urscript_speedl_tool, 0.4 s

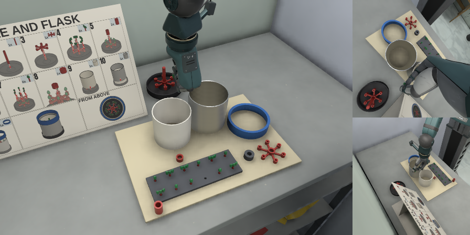R 0 438 551, -32 77 55, 36 64 -68, 0, tips 21 25 125, 20 40 114, 6 40 63. Base. Camera 573, 0 72 70, 100 1 0

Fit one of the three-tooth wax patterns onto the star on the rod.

speedl(in_tool([0.030, -0.063, 0.217, 0.02, 0.08, 0.12]), a=5)
rq_move(254)
set_thumb([0.000, 0.000, 0.000])
set_index([0.000, 0.000, 0.000])
set_middle([0.000, 0.000, 0.000])
set_base([0.000, 0.000, 0.000])
